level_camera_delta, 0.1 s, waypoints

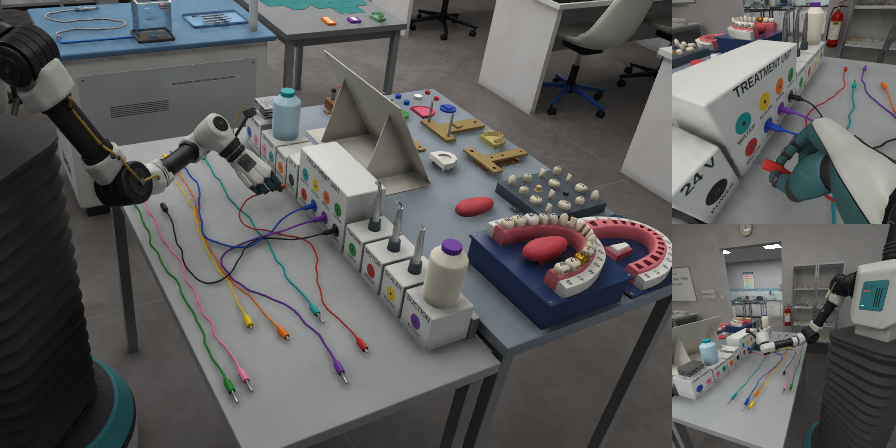R -75 950 1532, 48 80 36, 60 0 -80, 2, tips 18 34 125, 17 58 126, 7 45 63, -10 43 56, -22 42 51. Base. Camera 1022, 5 57 82, 100 -9 0

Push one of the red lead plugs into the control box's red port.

R525512490500510499498t501511496i501489496m500500500r500499500l501500500 B500500500
